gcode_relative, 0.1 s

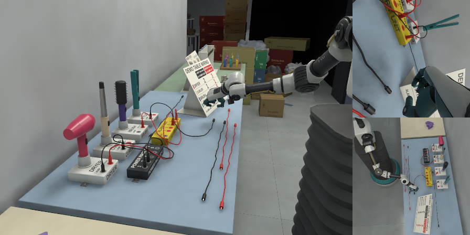R 392 -729 886, -8 -59 -80, 99 -15 0, 14, tips 17 26 107, 17 67 108, 6 43 74, -10 41 66, -21 39 59. Base. Camera 525 800 1379, 4 -94 -34, -100 -5 0

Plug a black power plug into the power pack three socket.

G91 G1 X0.6 Y-1.7 Z-15.9 A0.5 B-0.1 C0.1 S14.2
